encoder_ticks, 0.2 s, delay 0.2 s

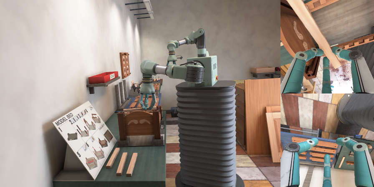R joints -15 132 27 118 -78 93 102, 363 -321 341, 0 0 -100, 0 100 0, 52, tips 0 -34 147, 29 17 147, -30 17 147. L joints 86 109 -76 121 -123 115 -85, 245 542 199, 8 1 -100, 51 -86 3, 22, tips 0 22 147, 13 -11 145, -13 -11 145. Torso joints 357. Base. Camera -304 1671 506, 46 -87 -17, -89 -45 -8
1875,3550,2360,3389,1156,3101,3205,52,0,-34,147,29,17,147,-30,17,147,3029,3287,1179,3427,646,3354,1084,22,0,22,147,13,-11,145,-13,-11,145,357,0,0,2048

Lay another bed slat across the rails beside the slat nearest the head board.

1878,3552,2361,3384,1158,3107,3199,52,0,-34,147,30,17,147,-30,17,147,3022,3296,1018,3440,667,3142,1059,7,0,12,143,9,-5,142,-9,-5,142,353,0,0,2048
